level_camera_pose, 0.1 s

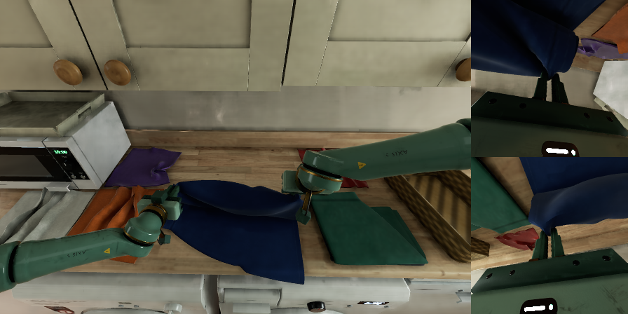R 177 440 369, 6 87 48, -99 1 10, 8. L -205 498 425, 9 31 95, -100 0 9, 10. Base. Head 0 40. Camera 1542, 0 64 76, 100 0 0
R544610342506587548401501510008 L449625356509531595400500509010 B500500500 E500500

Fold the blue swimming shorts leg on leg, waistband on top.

R544610343506587548401501510005 L449624357509531595400500509006 B499500500
